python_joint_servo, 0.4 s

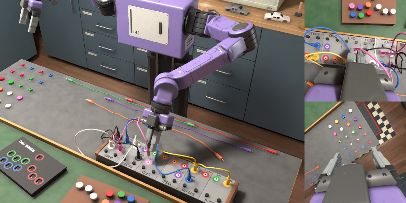R joints 67 117 136 128 65 101 -169, 354 -478 250, 39 -18 -90, -43 -90 0, 94. L joints 116 49 53 93 -82 -57 56, 640 289 106, 54 0 -84, -9 -99 -6, 10. Torso joints 729. Base. Camera 1394 691 972, -70 -37 -62, -46 89 0
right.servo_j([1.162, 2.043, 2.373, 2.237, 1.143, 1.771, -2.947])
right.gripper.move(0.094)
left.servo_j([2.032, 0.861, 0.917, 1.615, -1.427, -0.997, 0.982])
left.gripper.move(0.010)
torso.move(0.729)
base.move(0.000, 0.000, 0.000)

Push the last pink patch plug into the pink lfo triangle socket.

left.servo_j([2.012, 0.883, 0.896, 1.653, -1.542, -0.908, 1.092])
left.gripper.move(0.000)
